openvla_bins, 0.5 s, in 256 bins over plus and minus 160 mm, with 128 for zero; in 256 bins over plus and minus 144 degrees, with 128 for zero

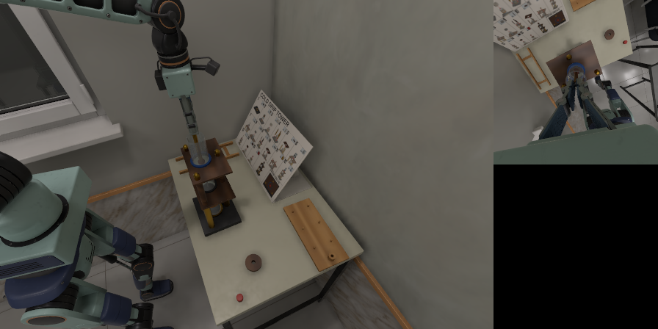R -148 -104 671, 4 66 75, 24 72 -65, 6. Base. Camera 874, -4 -67 -74

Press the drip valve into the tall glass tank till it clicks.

129 136 136 128 128 128 1 128 128 128
